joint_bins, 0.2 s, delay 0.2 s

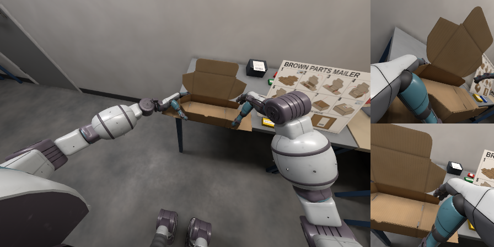R joints 43 31 -18 129 26 -89 52, 637 -147 894, 6 33 -94, 99 -15 1, 119, tips 21 -19 149, 30 134 151, 6 136 152. L joints 47 49 -43 101 114 -21 8, 680 98 812, -6 -94 -33, -100 7 -2, 119, tips 20 26 145, 34 -143 146, 6 -139 153. Torso joints 440. Base. Camera 202 16 1381, 53 13 -84, 23 -97 0

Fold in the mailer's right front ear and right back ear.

113 121 139 118 127 155 136 255 128 128 128 128 128 128 128 128 128 128 128 128 128 128 128 128 255 128 129 127 128 128 128 128 128 128 128 128 128 128
